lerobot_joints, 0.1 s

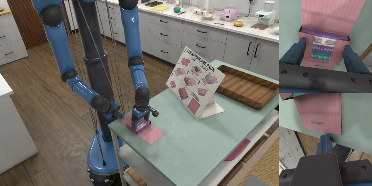R joints -15 -7 97 35 -93 -4, 336 -13 15, -19 55 -81, 27 -77 -58, 0. L joints -19 16 80 7 -104 -141, 477 54 40, -15 -6 -99, 32 -95 1, 84. Torso joints 785. Base. Camera 1329 -286 897, -75 31 -58, 43 90 -8
{"right_j1.pos": -15.2, "right_j2.pos": -6.8, "right_j3.pos": 96.7, "right_j4.pos": 35.4, "right_j5.pos": -92.6, "right_j6.pos": -3.7, "right_grip.pos": 0, "left_j1.pos": -18.8, "left_j2.pos": 16.2, "left_j3.pos": 80.3, "left_j4.pos": 6.5, "left_j5.pos": -103.6, "left_j6.pos": -141.1, "left_grip.pos": 90, "t1.pos": 784.7, "forward.pos": 0.0, "left.pos": 0.0, "turn_left.pos": 0.0}

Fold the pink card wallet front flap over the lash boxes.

{"right_j1.pos": -15.4, "right_j2.pos": -5.7, "right_j3.pos": 95.8, "right_j4.pos": 35.1, "right_j5.pos": -92.4, "right_j6.pos": -3.4, "right_grip.pos": 0, "left_j1.pos": -18.8, "left_j2.pos": 16.4, "left_j3.pos": 78.9, "left_j4.pos": 6.3, "left_j5.pos": -103.1, "left_j6.pos": -141.0, "left_grip.pos": 90, "t1.pos": 784.1, "forward.pos": 0.0, "left.pos": 0.0, "turn_left.pos": 0.0}
